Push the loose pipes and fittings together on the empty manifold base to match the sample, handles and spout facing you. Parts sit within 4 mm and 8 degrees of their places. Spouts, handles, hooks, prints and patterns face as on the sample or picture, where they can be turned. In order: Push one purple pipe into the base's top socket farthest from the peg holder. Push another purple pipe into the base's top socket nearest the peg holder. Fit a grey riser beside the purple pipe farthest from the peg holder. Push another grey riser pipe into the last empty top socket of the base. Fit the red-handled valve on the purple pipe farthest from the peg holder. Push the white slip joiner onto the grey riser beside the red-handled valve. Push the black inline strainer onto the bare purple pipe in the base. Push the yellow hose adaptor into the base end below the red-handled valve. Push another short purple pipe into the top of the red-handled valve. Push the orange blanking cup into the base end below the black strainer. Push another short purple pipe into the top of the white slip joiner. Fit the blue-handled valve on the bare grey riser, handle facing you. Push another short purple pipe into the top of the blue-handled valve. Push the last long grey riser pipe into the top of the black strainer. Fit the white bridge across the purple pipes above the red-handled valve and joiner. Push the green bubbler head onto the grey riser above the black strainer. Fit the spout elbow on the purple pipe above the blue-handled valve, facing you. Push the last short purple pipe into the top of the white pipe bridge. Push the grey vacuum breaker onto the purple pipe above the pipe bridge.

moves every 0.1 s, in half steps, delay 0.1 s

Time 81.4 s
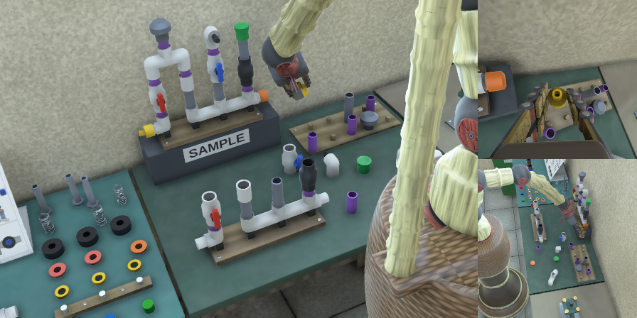C540 R520724583522577560590461517032e544592486

R420508423488478469500
R418518425489478470500
R418524425489478470500
R421522424488478472500
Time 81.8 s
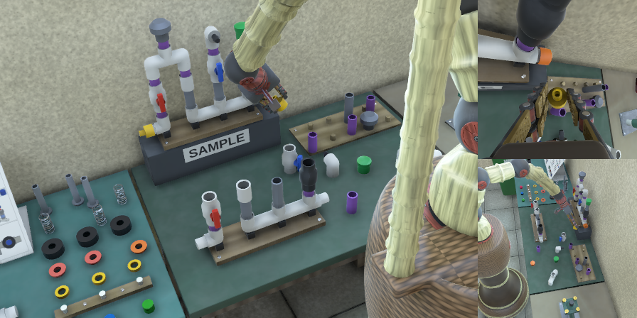C540 R503727569530576558576445533032e530595481

R422524423486478471500
R424524424485478472500
R425524422485480472500
R428522422485480472500
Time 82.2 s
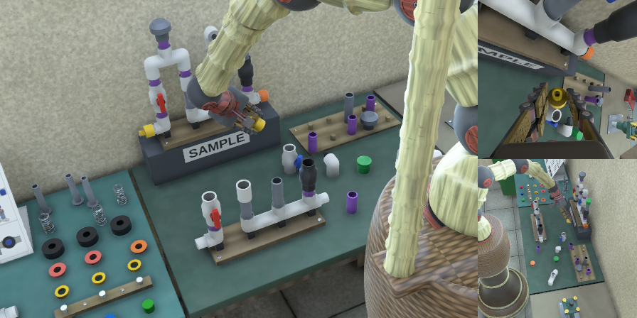C540 R486733553537575555557435550032e516601475

R431524417485478472500
R434524414485478472500
R438522412484480474500
R439522410482480473500
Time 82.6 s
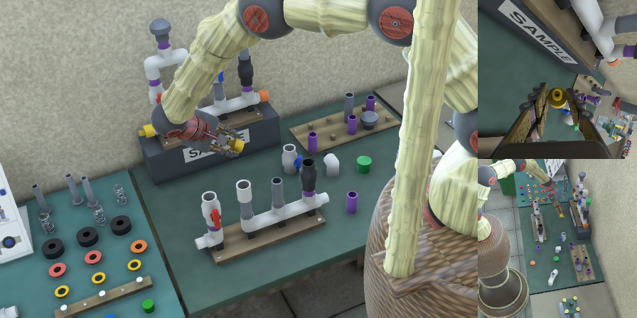C540 R472738536543573553535432564032e504609467

R442524410482480473500
R446524407482480473500
R449522405481480474500
R451522404481480474500
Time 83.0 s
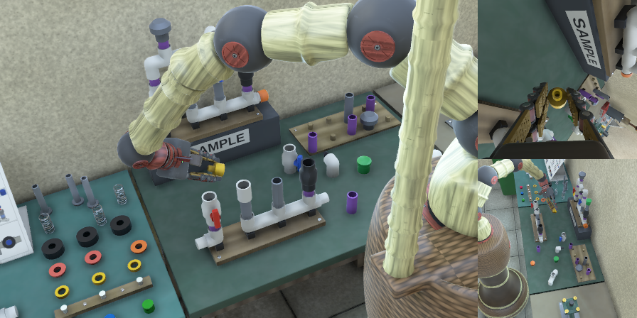C540 R459743517550570551512436576032e494619457

R453524403481480474500
R453524403480482473500
R455524404480482473500
R455524404480482476500
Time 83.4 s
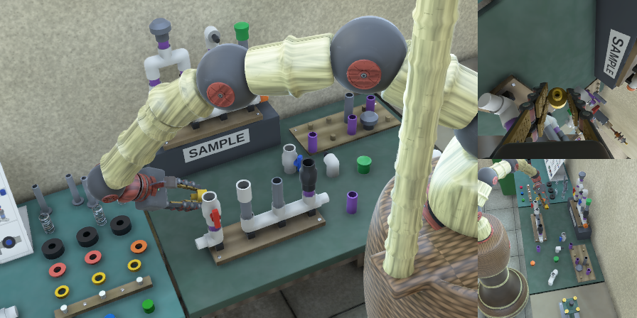C540 R450747500556568548493446584032e488628449

R461526406480482476500
R464528409479484478500
R476536417481484479500
R485542428482486480500
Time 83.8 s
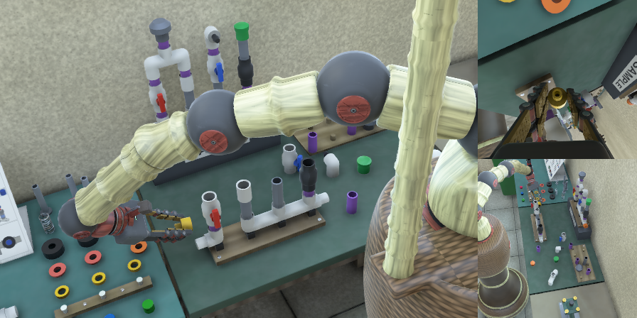C540 R440754479561564546472464589032e481646437

R505544455486488482500
R519538479489492487500
R520522497493496495500
hold
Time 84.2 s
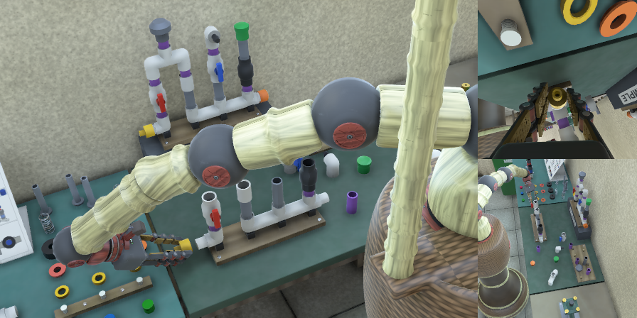C540 R442762473565562544463474589032e481656433

hold
R503498500500500500500
hold
R509498501
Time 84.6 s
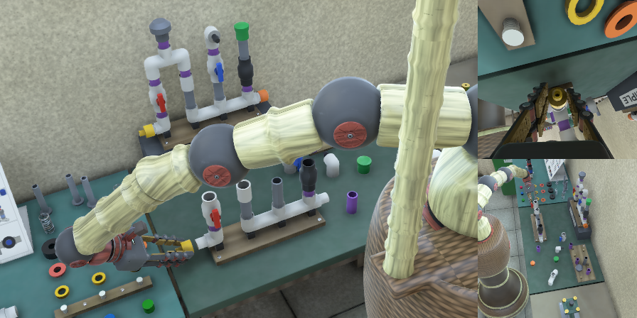C540 R442762473564562544463475589032e481656433

R514498505
R520500507499500502500
R521500508
R524498507
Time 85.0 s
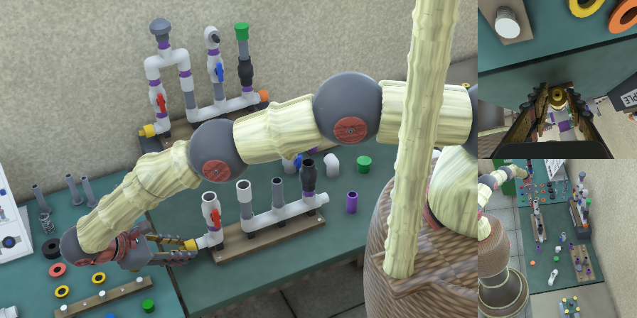C540 R445762474564563544463475589032e482652434

R527500510
R535502513
R537502514
R538504515
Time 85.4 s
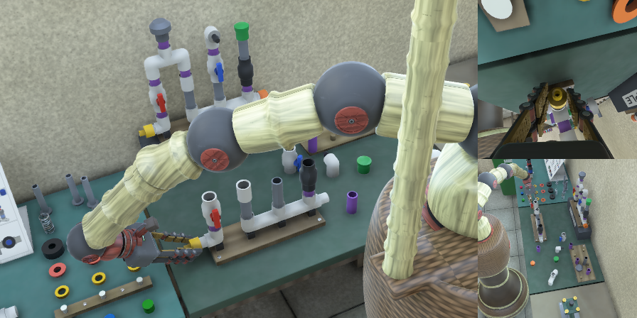C540 R448762475563564544463475589032e482647435

hold
hold
hold
R510500503
R504498498502500497516
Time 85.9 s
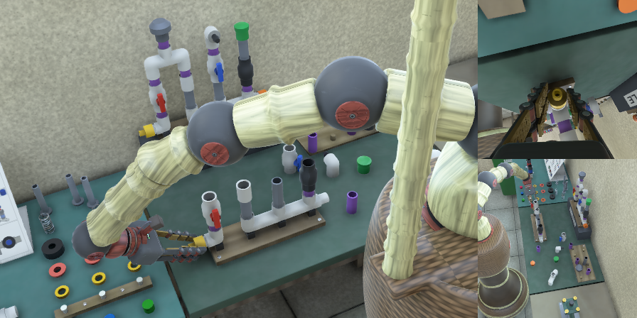C540 R449762476563564544464475590032e482646436

R501498498
R501498498501500498500
R503498500
hold
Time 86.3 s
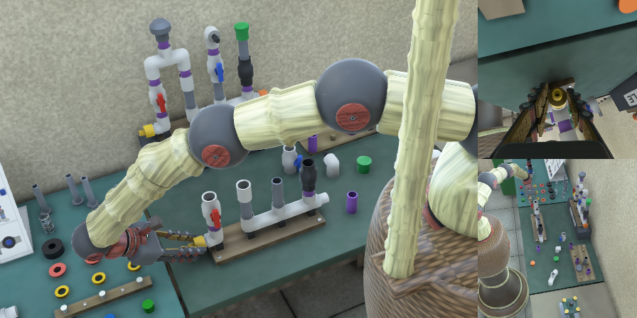C540 R449762476564563544464474590032e482647436

hold
hold
hold
R500496497
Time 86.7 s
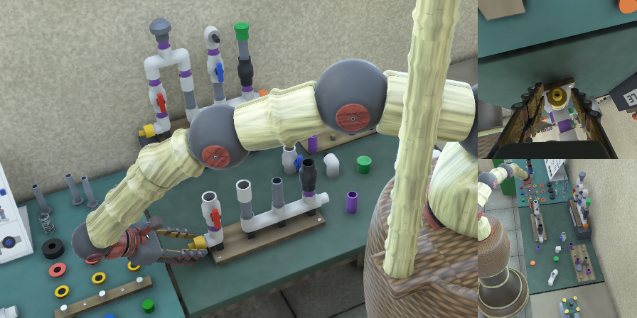C540 R449762476564563544463474589049e482648436

R491488491
R482476484
R470464476500500500497
R466456471
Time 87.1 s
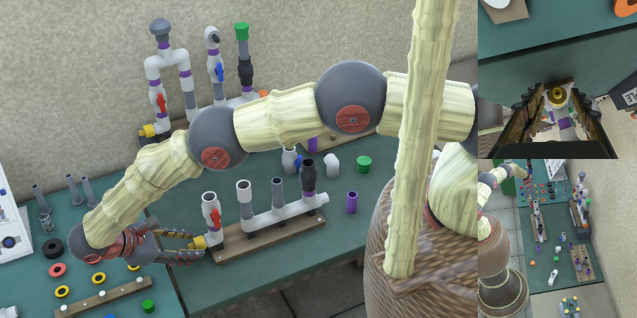C540 R446759474564563544463474589049e481647434

R479440468501504508500
R497424466501508516500
R528422461499512522500
R562436458499514522500
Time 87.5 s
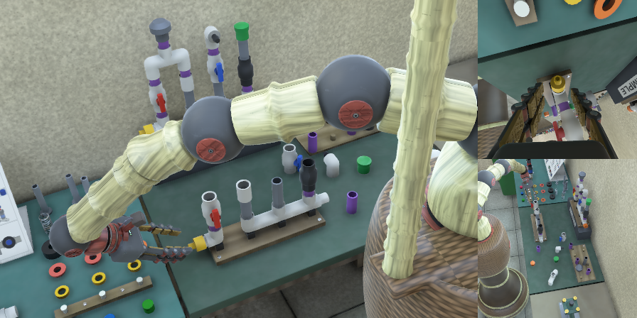C540 R443747467561567543468471590046e482630431

R589456458499514522500
R602470460499516522500
R610486463498516520500
R610494465499516519500
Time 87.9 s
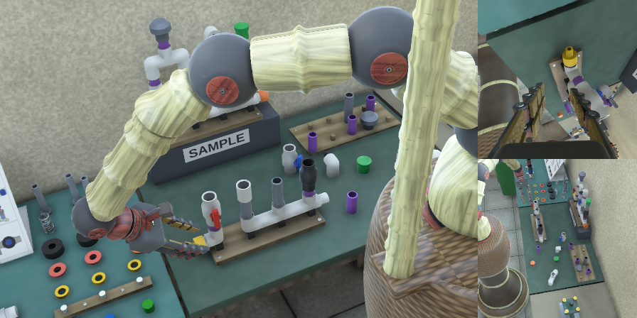C540 R457739460554575538480467592046e489609429

R612498467499516519500
R611500468498518520500
R612500474498518520500
R613500482496518519500
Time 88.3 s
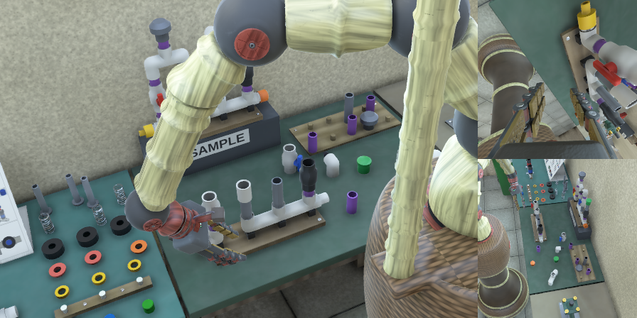C540 R479739453546583533495466594046e501592427

R613500497496518519500
R611500510496518519500
R608500528494518518500
R602498543494518518500
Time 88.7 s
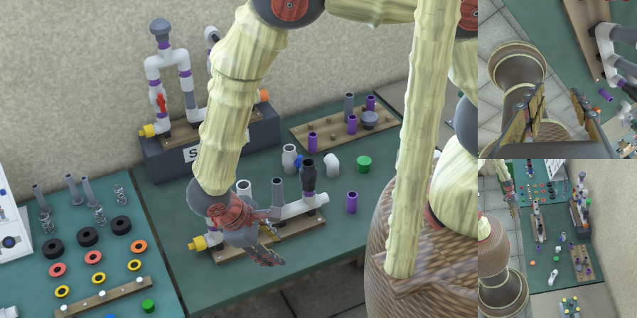C540 R504739452536590525513468594046e517578432

R593498559496518517500
R585500570496518517500
R575500580496518517500
R567500589496518517500
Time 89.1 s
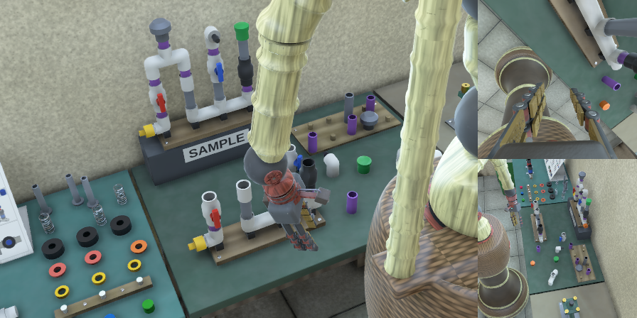C540 R522739464526595517529475592046e532573446

R560498592496518517500
R559498593496518517500
R557500592496518517500
R556504591495516514500
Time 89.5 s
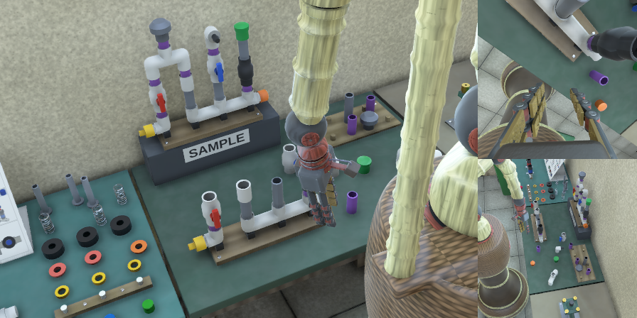C540 R534739481517598511542483589046e542571458

R552508589495516514500
R550514585495516511500
R547524580495516511500
R542534569495514511500
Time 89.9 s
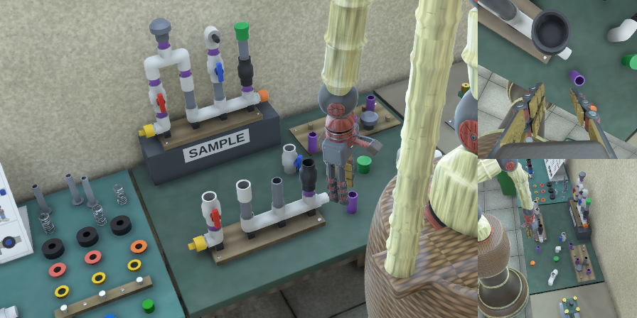C540 R546742500507600504555493583046e553571483

R531542549496512509500
R518542530495510507500
R505528513498506503500
hold
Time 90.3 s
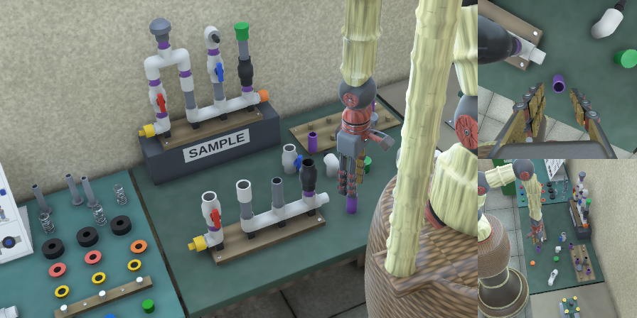C540 R551749508501600500562500579046e556577498

hold
R501498498
hold
hold
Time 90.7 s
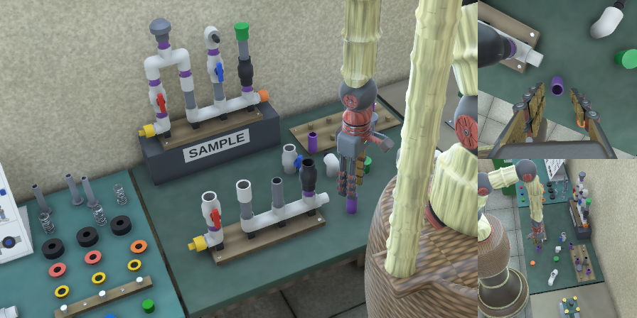C540 R551751509500600500563500578046e556578500

R501510498
R501522498
R501534498
R500538500500500500488
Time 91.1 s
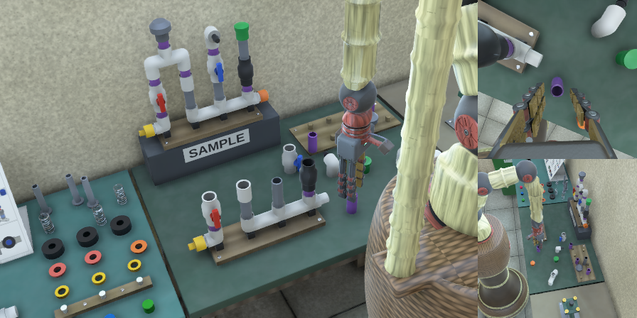C540 R551753509500600500563500578046e556580500

R501536498
R501528498
R501514498502500501500
hold
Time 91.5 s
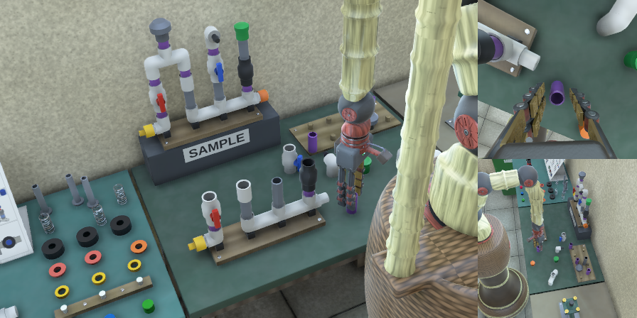C540 R551761509501600499563500578038e555588500

hold
R501500498500500500466
R501500498
hold
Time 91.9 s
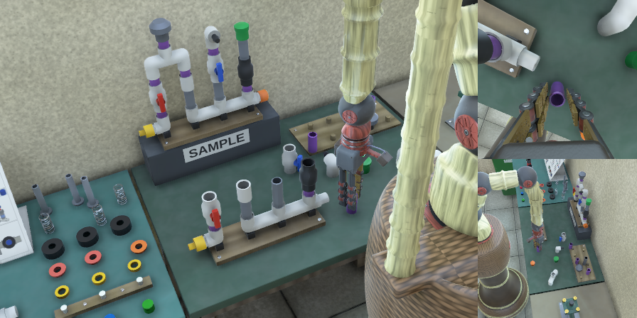C540 R551761509500600500562500578027e555588499

hold
hold
hold
R501496498
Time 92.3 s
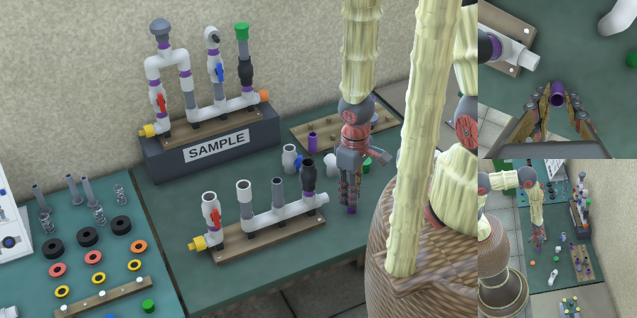C540 R551761509500600500562500578025e555588499

R501480498
R501462498
R500438497
R495424494
